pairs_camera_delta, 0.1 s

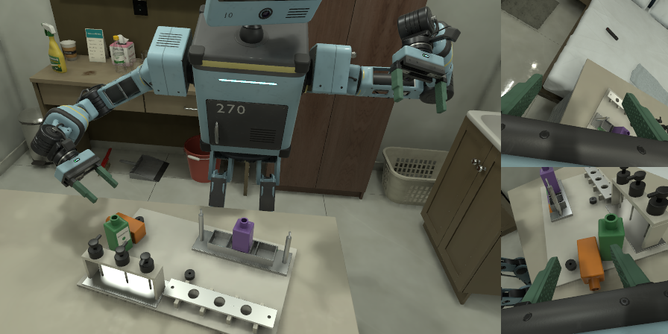R -415 66 998, 74 67 1, -43 48 -77, 68. L 388 -149 810, -9 95 -29, -94 -17 -28, 110. Base. Camera 807, 6 -81 -58

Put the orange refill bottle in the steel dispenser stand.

R: position x=-3 y=+33 z=+24 rotation rx=+0.4 ry=+0.0 rz=+0.2 | L: position x=+0 y=+0 z=+0 | base forward=+0 left=+0 turn_left=+0.0
